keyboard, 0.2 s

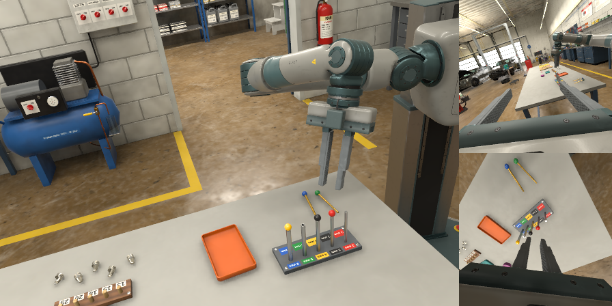R 155 463 631, -20 95 -25, 83 3 -56, 25. L 771 374 591, -96 7 -27, -26 15 95, 128. Camera 664, -7 50 87, 99 15 0

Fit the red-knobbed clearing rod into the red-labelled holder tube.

R> a1 f11 s2 e1
